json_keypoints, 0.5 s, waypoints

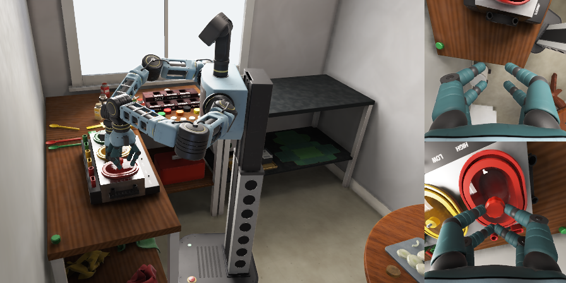R 485 78 158, 2 0 -100, 4 100 0, 24, tips 19 -20 129, 19 20 130, -19 3 125, -19 -6 126. L 418 281 278, -1 0 -100, -90 -43 1, 31, tips 18 23 131, 19 -24 131, -19 -23 131, -19 23 131. Base. Camera 258 1417 1013, -12 -86 -49, -99 10 6
{"right": {"points": [482.4, 77.9, 278.3, 484.1, 56.1, 158.3, 485.8, 99.8, 158.4], "thumb": [18.7, -19.9, 129.1], "index": [18.6, 20.0, 130.1], "middle": [-18.6, 3.2, 124.9], "ring": [-18.6, -5.8, 125.6]}, "left": {"points": [418.3, 281.4, 397.7, 394.6, 270.2, 277.9, 440.5, 291.8, 277.6], "thumb": [18.3, 23.3, 131.0], "index": [18.6, -23.6, 130.7], "middle": [-18.6, -23.0, 130.9], "ring": [-18.6, 23.4, 131.0]}, "base": [0.0, 0.0, 0.000]}

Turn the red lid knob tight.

{"right": {"points": [482.2, 77.9, 275.7, 484.4, 50.7, 155.8, 486.4, 104.4, 155.7], "thumb": [18.7, -26.6, 129.6], "index": [18.6, 26.6, 130.3], "middle": [-18.6, 13.7, 126.5], "ring": [-18.6, -15.6, 127.4]}, "left": {"points": [418.8, 281.2, 397.6, 395.0, 270.1, 277.8, 441.1, 291.8, 277.4], "index": [18.6, -23.7, 130.6], "middle": [-18.6, -23.4, 131.0], "ring": [-18.6, 22.5, 130.5]}, "base": [0.0, -0.1, 0.000]}
